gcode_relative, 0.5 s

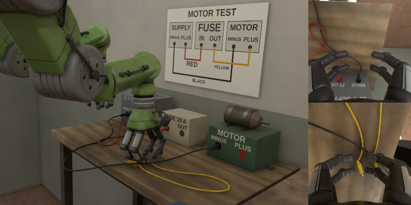R 365 -76 8, 1 -7 -100, -99 -11 0, 22, tips 18 -19 130, 18 19 131, -18 19 131, -18 -19 131. L 421 264 84, 0 0 -100, 0 100 0, 50, tips 18 33 132, 18 -33 132, -18 -33 132, -18 33 132. Base. Camera -144 -673 336, 65 73 -21, 75 -66 4

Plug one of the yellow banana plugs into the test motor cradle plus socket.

T1 G91 G1 X9.1 Y0.7 Z-9.1 A0.0 B0.0 C0.0 S22.3
